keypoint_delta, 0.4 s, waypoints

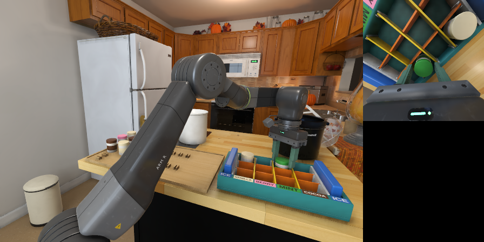R 370 270 587, 0 100 0, -36 0 93, 57. Base. Camera 337, 0 22 98, 100 -2 0

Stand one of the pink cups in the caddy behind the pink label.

R499487501501500499501500499 B500500500
